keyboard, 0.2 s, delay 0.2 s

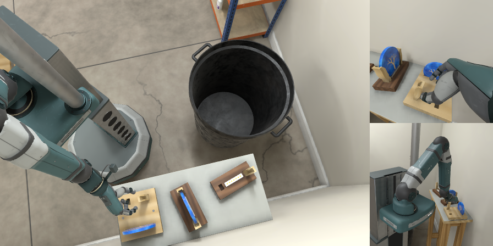R -191 1000 -20, 53 84 9, 17 0 -99, 26, tips 15 19 124, 15 75 125, 6 44 74. Base. Camera 1994, -1 97 26, 100 1 0

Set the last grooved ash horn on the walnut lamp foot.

> d8 f14 w2 k1 q1 j1 x3 thumb 1 2 0 index 0 -4 0
